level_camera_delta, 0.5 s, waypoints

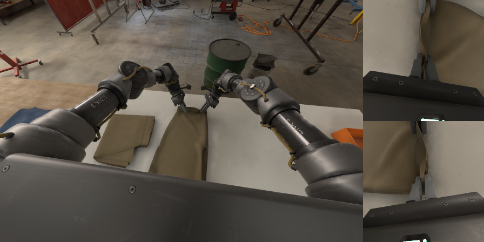R 138 638 483, -47 85 -25, -6 25 97, 8. L 25 637 491, 43 85 -32, -21 -25 -95, 10. Base. Head 8 58. Camera 658, 0 85 53, 100 0 0

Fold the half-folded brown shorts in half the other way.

R500503501500501500501 L500503501501500500495 B500500500
